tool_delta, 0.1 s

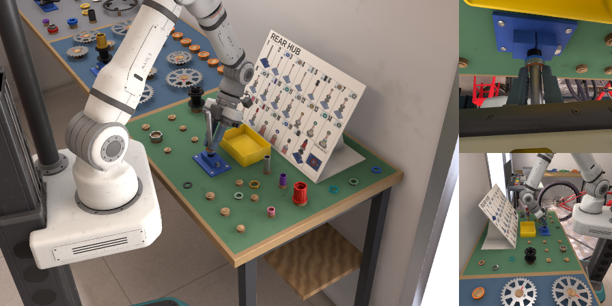R -83 952 1275, -38 83 -42, 74 0 -68, 18. Camera 1023, -2 61 79, 100 3 0

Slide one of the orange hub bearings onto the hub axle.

R498501494500501500516
